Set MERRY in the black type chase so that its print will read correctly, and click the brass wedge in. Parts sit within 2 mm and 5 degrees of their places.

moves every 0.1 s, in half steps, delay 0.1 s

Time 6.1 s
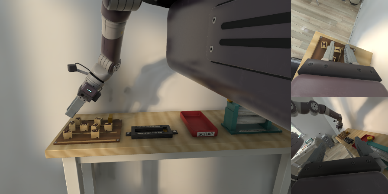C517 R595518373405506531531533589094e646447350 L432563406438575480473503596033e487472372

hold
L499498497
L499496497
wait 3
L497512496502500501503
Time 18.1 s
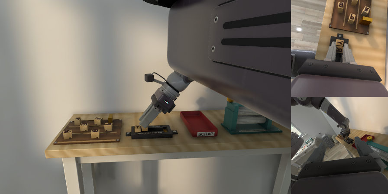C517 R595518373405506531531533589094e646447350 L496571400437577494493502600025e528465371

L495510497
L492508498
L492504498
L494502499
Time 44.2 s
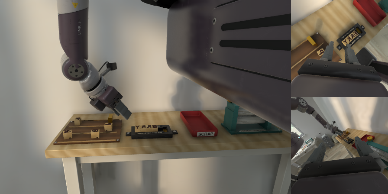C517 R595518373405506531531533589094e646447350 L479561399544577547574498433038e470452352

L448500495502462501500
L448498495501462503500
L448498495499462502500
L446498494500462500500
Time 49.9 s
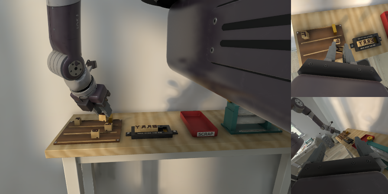C517 R595518373405506531531533589094e646447350 L469559398525577558592499461025e471449348

L563498501499540497500
L560498502501538498500
L560498502501538498500
L561498500500540500500
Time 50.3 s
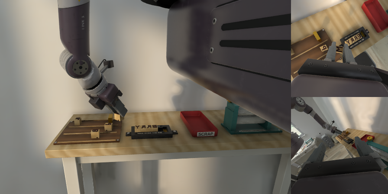C517 R595518373405506531531533589094e646447350 L482559399541577548577499436025e474450353

L561498500500540500500
L560498502501540498500
L558498501501540498500
L559498500500540500500
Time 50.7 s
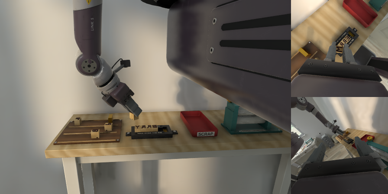C517 R595518373405506531531533589094e646447350 L495559400554577534554499416025e479451359

L561504500500538500500
L560510502499540497500
L558520501499540497500
L555526499500536500500
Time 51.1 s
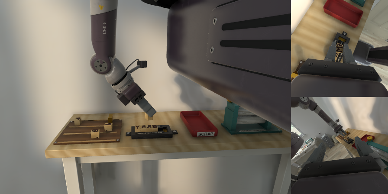C517 R595518373405506531531533589094e646447350 L508561401562577516527498404025e486455366

L546530499502530501500
L532528499500522500500
L516522499501512498500
L504516497
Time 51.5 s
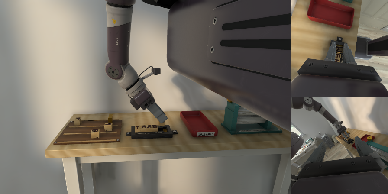C517 R595518373405506531531533589094e646447350 L517568401564577502507497400025e490463370

hold
L498500499
hold
hold
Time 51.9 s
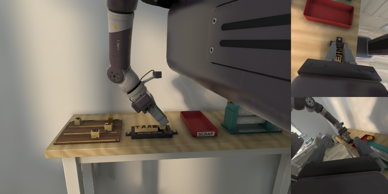C517 R595518373405506531531533589094e646447350 L517569402564577503507498400025e490464370

hold
L498502499
L496506498
L495510497
L497510496
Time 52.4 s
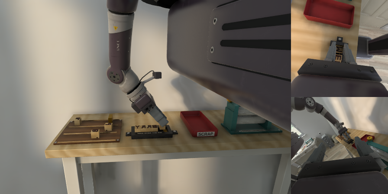C517 R595518373405506531531533589094e646447350 L516570402564577503507498400025e490465370

L497510496
L496510498
L494508499
L492504498
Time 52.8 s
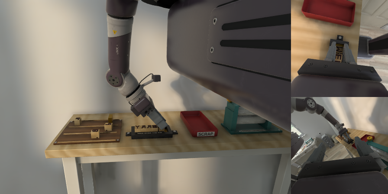C517 R595518373405506531531533589094e646447350 L516573401564577503507498400025e489468370

L495502497
L498502499
hold
hold
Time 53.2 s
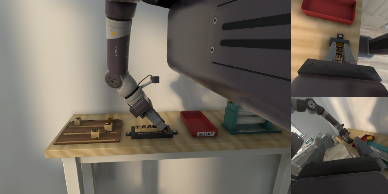C517 R595518373405506531531532589094e646447350 L515573401564577503507498400025e489468369

hold
L498500499
hold
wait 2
L498500499500500500525
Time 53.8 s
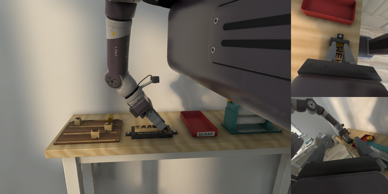C517 R595518373405506531531533589094e646447350 L515573401564576503507498400025e489468369

hold
hold
hold
L501492498
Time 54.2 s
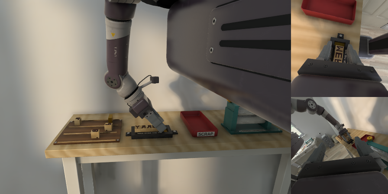C517 R595518373405506531531533589094e646447350 L515574401564576503507498400050e489468369

L501478498501498503500
L498462499498492504500
L492448503495484504500
L486448506492474507500
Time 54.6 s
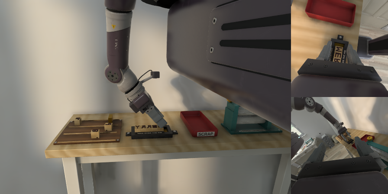C517 R595518373405506531531533589094e646447350 L514566402562578506513497401050e489460369

L482462509489468508500
L481480510488466510500
L481492510488464510500
L481498510488464510500
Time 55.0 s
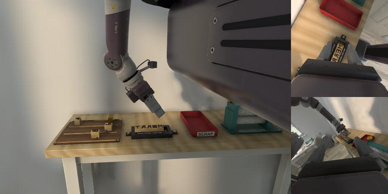C517 R595518373405506531531533589094e646447350 L510561404554583514538490408050e490451367

L481500510490466511500
L481500510490466511500
L479500509492464511500
L477500510492462511500
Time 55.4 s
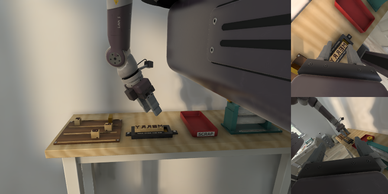C517 R595518373405506531531533589094e646447350 L506562407543588520561488422050e491448367

L477500508492464511500
L479498509492464511500
L478498511494464511500
L477500510494464511500
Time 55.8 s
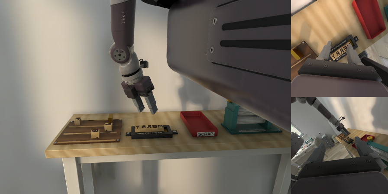C517 R595518373405506531531533589094e646447350 L501562409530592525581489442050e493445367

L477500510494464511500
L477500508494464511500
L476500508496464512500
L476500508498464512500
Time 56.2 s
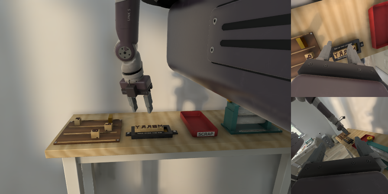C517 R595518373405506531531533589094e646447350 L496562411515595527594494467050e495444368

L477498508498462512500
L476498508498462512500
L476500508499464511500
L477500506499464511500
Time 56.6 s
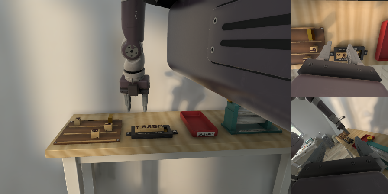C517 R595518373405506531531533589094e646447350 L491562413500596528600502494050e498443370

L476498508501464512500
L476498508501462512500
L477498506502464510500
L477498506503464511500
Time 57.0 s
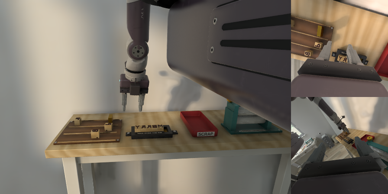C517 R595518373405506531531533589094e646447350 L486562415485596525597510521050e500443373

L475498505505462512500
L478498504505462512500
L478496504505464512500
L477496506506464510500
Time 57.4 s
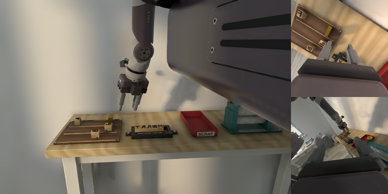C517 R595518373405506531531533589094e646447350 L481562416470593522586517547050e503445375

L477498506506464510500
L478498502508464511500
L478496504508464511500
L478496502509464509500
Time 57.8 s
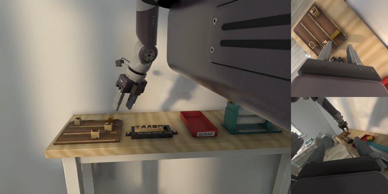C517 R595518373405506531531533589094e646447350 L476562418458589517569519570050e505449376

L478496502511464510500
L478498502511464510500
L480498503511464510500
L481498501511464510500
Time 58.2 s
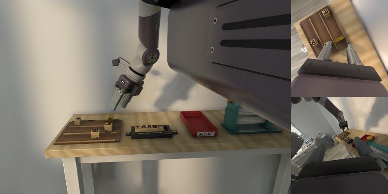C517 R595518373405506531531533589094e646447350 L471562418448585511546518587050e507453377

L480496503513466509500
L480498503513466509500
L479500500513464509500
L482504500514464507500
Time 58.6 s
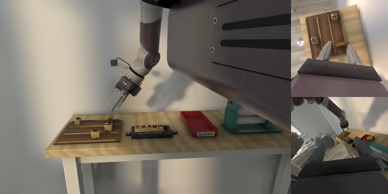C517 R595518373405506531531533589094e646447350 L467562419440580503521512597050e507458378

L482506500514466507500
L484510501514468507500
L487510500512474507500
L489510499509480505500
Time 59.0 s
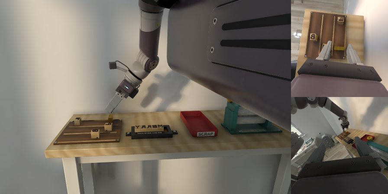C517 R595518373405506531531533589094e646447350 L464564420436577496497502600050e507465379

L494508499
hold
hold
hold
hold
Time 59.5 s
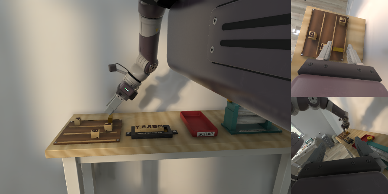C517 R595518373405506531531533589094e646447350 L463565420435576495493501600050e507468379

hold
L499500497
L497500496
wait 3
L498508499
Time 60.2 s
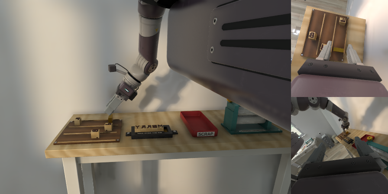C517 R595518373405506531531533589094e646447350 L463565420435576495493501600050e506468379

L496520498
L495528497
L496528498502500501500
L499524497
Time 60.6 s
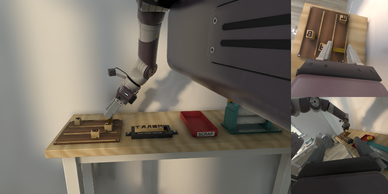C517 R595518373405506531531533589094e646447350 L463571420435576495493500600050e506474378

L499516497
L499508497500500500500
hold
hold
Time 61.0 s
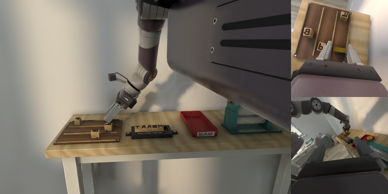C517 R595518373405506531531533589094e646447350 L463573419435576495492500600050e506476378

L500498500500500500460
L498498499500500500460
L499498497500500500462
hold
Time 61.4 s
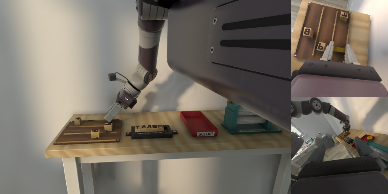C517 R595518373405506531531533589094e646447350 L463573420435576495493501600037e506477378

L499494497
L499480497
L501462498
L509446496
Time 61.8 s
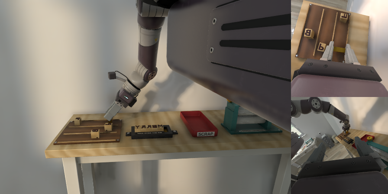C517 R595518373405506531531533589094e646447350 L463569420435576495493500600037e506472378

L521438491500498500500
L543448482
L567468472499496497500
L584486465
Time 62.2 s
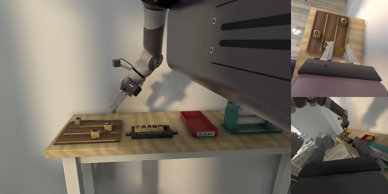C517 R595518373405506531531533589094e646447350 L471559416436576495492500600037e512460378

L591496464
L594500464500498500500
L595500462503498499500
L595500462504500500500
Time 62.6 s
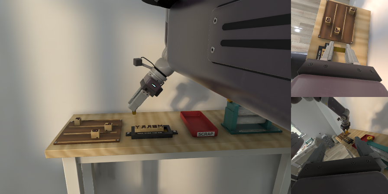C517 R595518373405506531531533589094e646447350 L491559410436576495491499600037e525456377

L593500461504500500500
L589508464504502500500
L580518468507502499500
L559532474
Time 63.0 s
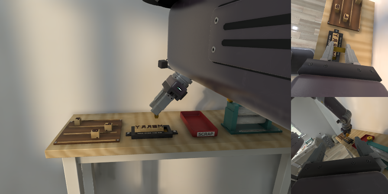C517 R595518373405506531531533589094e646447350 L510561403435576499492494600037e539456373

L536538483503500499500
L515532492
L504524497
L499512497
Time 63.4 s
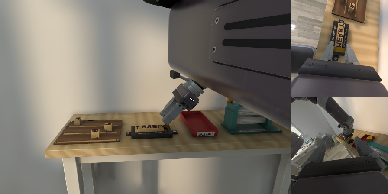C517 R595518373405506531531533589094e646447350 L515568401435576500492494599037e542462372

hold
hold
L499498497
hold
L496502498
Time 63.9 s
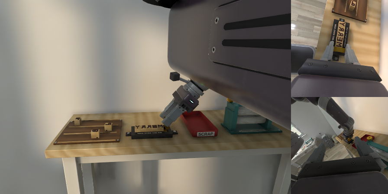C517 R595518373405506531531533589094e646447350 L515568401435576500492493599037e542462372

L495506497502502501500
L495508497
L496508498
L497506496498500499500
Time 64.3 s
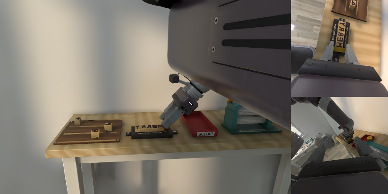C517 R595518373405506531531533589094e646447350 L514570401435576501493493599037e542464372

L498502495
L499502497493500501500
L498504499488500501500
L498508499489500499500
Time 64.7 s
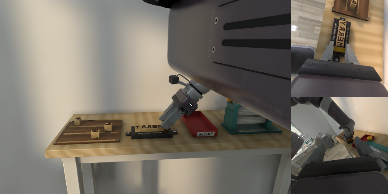C517 R595518373405506531531533589094e646447350 L514571401435576497493498600037e542466373

L498508499494500499500
L498506499
L498502499498500499500
hold
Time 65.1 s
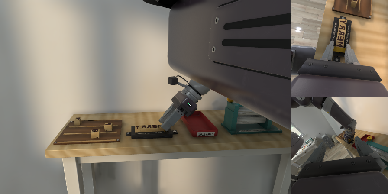C517 R595518373405506531531533589094e646447350 L514573401435576494493502600037e541468373

hold
L499502497
L499506497
L498508499
L498512499
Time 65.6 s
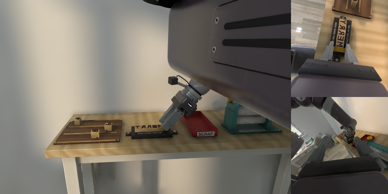C517 R595518373405506531531533589094e646447350 L514573401435576494493502600037e541469373

L498514499
L498516499
hold
hold
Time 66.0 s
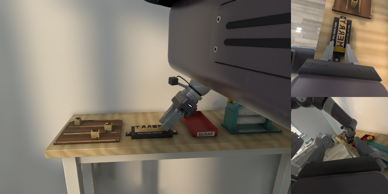C517 R595518373405506531531532589094e646447350 L514573401435575494492502600037e541469373

hold
L498508499
L498502499
L498498499
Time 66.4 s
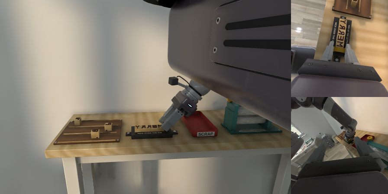C517 R595519373405506531531533589094e646447350 L514573401435575494492502600037e541469373

L498496499
hold
hold
L498496499500500500515
hold
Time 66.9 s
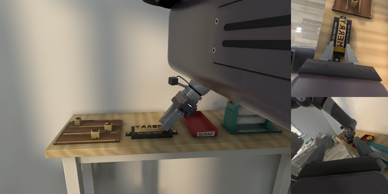C517 R595518373405506531531533589094e646447350 L514573401435576494492502600040e541469373

hold
hold
L499494497
L499484497
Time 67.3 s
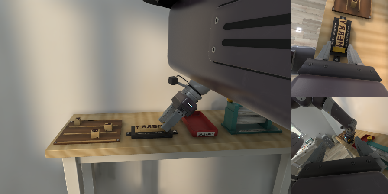C517 R595518373405506531531533589094e646447350 L514572401435576494492502600052e541468373

L499468497
L503452495
L508438493
L514430491500502500500
